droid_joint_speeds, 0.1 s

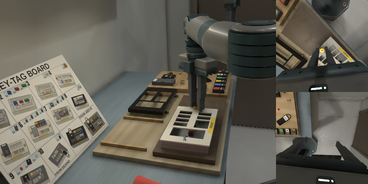R joints 101 62 -80 122 -75 103 -118, 476 -330 216, 0 0 -100, 0 -100 0, 128. L joints 89 69 -89 129 -90 90 120, 453 350 83, 0 0 -100, -86 51 0, 27. Torso joints 628. Base. Camera 210 1177 469, 46 -81 -36, -88 -46 -7

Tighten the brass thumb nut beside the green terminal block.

[0.04, 0.00, -0.04, 0.00, 0.01, -0.01, 0.00, 0.00, 0.06, 0.00, -0.08, 0.00, 0.02, -0.03, 0.46, 0.79, -0.002, 0.000, 0.000, 0.00]
